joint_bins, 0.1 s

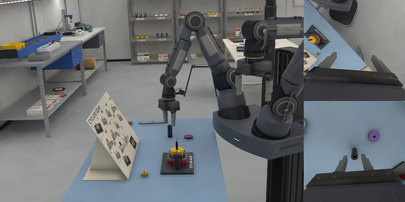R joints -11 26 -30 125 -15 27 -23, 349 -287 80, 0 0 -100, -33 94 0, 44. L joints -21 -11 -22 97 -24 93 16, 311 350 382, 0 0 -100, -31 95 0, 110. Torso joints 583. Base. Camera 1111 1427 775, -35 -89 -29, -92 38 -5

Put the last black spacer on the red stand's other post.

130 132 129 128 129 124 128 102 128 128 128 128 128 128 128 255 128 128 128 128
